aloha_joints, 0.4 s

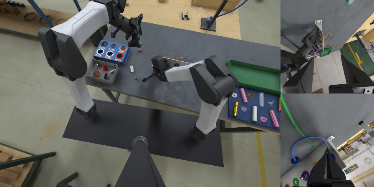R joints 40 30 118 -15 126 76, 483 -34 41, 83 -8 -56, 47 64 61, 2. L joints 14 23 74 51 46 -67, 501 94 238, 20 -77 -60, 96 4 27, 75. Camera 9 9 680, 36 6 -93, 16 -99 0
[0.252, 0.393, 1.291, 0.887, 0.797, -1.174, 1.00, 0.693, 0.523, 2.067, -0.259, 2.204, 1.329, 0.02]

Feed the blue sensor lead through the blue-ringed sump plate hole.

[0.252, 0.393, 1.291, 0.887, 0.797, -1.174, 1.00, 0.597, 0.485, 2.177, -0.499, 1.958, 1.048, 0.00]
